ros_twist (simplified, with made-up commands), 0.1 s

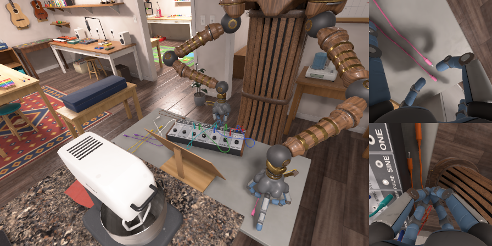R 326 -170 37, 0 0 -100, -85 53 0, 1, tips 0 -10 181, 11 0 181, 0 11 181, -12 0 181. L 774 282 59, 0 0 -100, -10 99 0, 44, tips 0 32 163, 146 0 158, 0 -32 163, -146 0 157. Base. Camera 1343 325 879, -62 -51 -59, -58 81 -9

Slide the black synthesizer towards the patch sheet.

right_twist: {linear: {x: 0.046, y: 0.011, z: 0.000}, angular: {x: 0.00, y: 0.00, z: 0.00}}
right_gripper: {position: 0.000}
right_thumb: {thumb_x: 0.000, thumb_y: 0.000, thumb_z: 0.000}
right_index: {index_x: 0.000, index_y: 0.000, index_z: 0.000}
right_middle: {middle_x: 0.000, middle_y: 0.000, middle_z: 0.000}
right_ring: {ring_x: 0.000, ring_y: 0.000, ring_z: 0.000}
left_twist: {linear: {x: 0.000, y: 0.000, z: 0.000}, angular: {x: 0.00, y: 0.00, z: 0.00}}
left_gripper: {position: 0.044}
left_thumb: {thumb_x: 0.000, thumb_y: 0.000, thumb_z: 0.000}
left_index: {index_x: 0.000, index_y: 0.000, index_z: 0.000}
left_middle: {middle_x: 0.000, middle_y: 0.000, middle_z: 0.000}
left_ring: {ring_x: 0.000, ring_y: 0.000, ring_z: 0.000}
cmd_vel: {linear: {x: 0.000, y: 0.000}, angular: {z: 0.00}}
